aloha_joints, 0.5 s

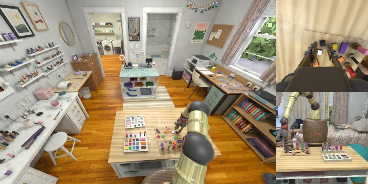R joints 43 48 29 71 1 32 44, 507 -441 67, 0 1 -100, -100 -4 0, 34. Torso joints 387. Base. Camera 61 161 1093, 76 -20 -61, -25 -97 0
[0.751, 0.836, 0.510, 1.242, 0.018, 0.557, 0.764, 0.26, 0.387, 0.000, 0.000, 0.000]

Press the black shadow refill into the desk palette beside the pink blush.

[0.749, 0.841, 0.512, 1.239, 0.007, 0.551, 0.775, 0.26, 0.387, 0.000, 0.000, 0.000]
